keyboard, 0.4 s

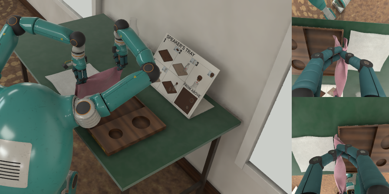R -46 1029 1458, 0 100 0, 60 0 -80, 0, tips 0 -5 142, 12 -1 142, -12 8 145. L -234 1031 1316, 0 100 0, -61 0 80, 0, tips 0 8 143, 12 -4 145, -12 -8 145. Base. Camera 1208, 6 64 76, 100 -9 0

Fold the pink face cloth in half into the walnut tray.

R> d20 f44 s27 L> d18 f44 s24 e1
